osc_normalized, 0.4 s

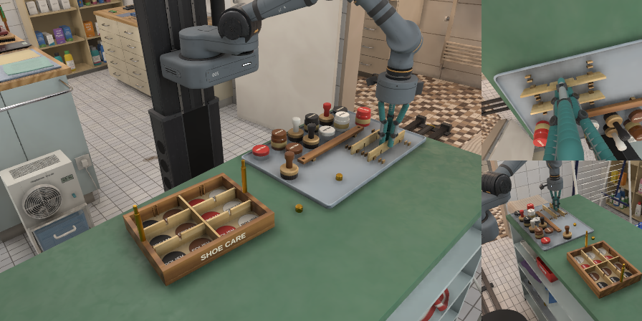R 617 240 36, -1 0 -100, 51 -86 -1, 11. Base. Camera 1103 -699 602, -66 53 -53, 65 76 -5

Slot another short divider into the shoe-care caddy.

[0.001, -0.005, 0.067, 0.000, 0.000, 0.000, 0.88, 0.000, 0.000, 0.000]
